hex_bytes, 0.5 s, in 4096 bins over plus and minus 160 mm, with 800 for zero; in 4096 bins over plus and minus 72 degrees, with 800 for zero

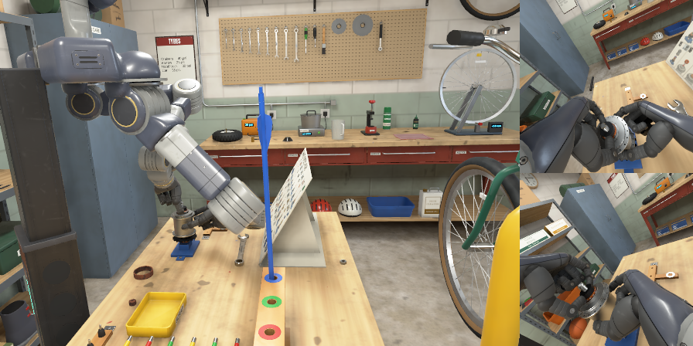R -246 436 1070, -95 29 -13, -13 0 99, 34, tips 14 13 124, 14 80 125, 6 45 63, -10 43 56, -22 42 51. L -258 401 1069, 20 98 5, 25 0 -97, 14, tips 18 -26 108, 17 -65 109, 7 -45 63, -10 -43 56, -22 -42 51. Base. Camera 1393, -1 26 97, 100 3 0

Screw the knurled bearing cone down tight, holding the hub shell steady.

800800800800800800CE38008008008008008008008008008008008008008008008048017FD800800800CD38309208937BF6B28AC800800800800800800800800800800800800
